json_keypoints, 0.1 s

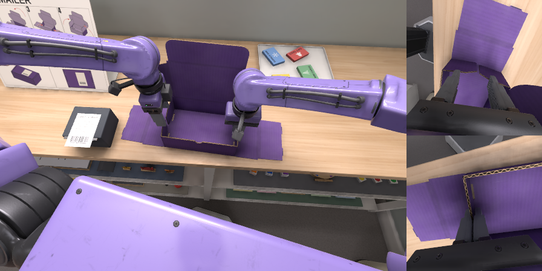R 433 -1 897, 0 0 -100, -18 98 0, 7. L 392 232 957, 0 -6 -100, 97 24 -2, 56. Base. Head 17 63. Camera 112 18 1459, 43 13 -89, 29 -96 0
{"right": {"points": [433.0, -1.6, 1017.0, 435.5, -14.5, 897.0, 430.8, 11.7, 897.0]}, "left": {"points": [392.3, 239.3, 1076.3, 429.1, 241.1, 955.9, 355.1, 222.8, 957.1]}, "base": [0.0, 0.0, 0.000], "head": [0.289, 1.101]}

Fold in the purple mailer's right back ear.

{"right": {"points": [433.3, -1.9, 1015.9, 435.0, -12.0, 895.9, 431.4, 8.2, 895.9]}, "left": {"points": [397.3, 272.5, 1085.3, 430.4, 278.4, 964.0, 361.6, 245.7, 967.6]}, "base": [-0.2, 0.0, 0.000]}
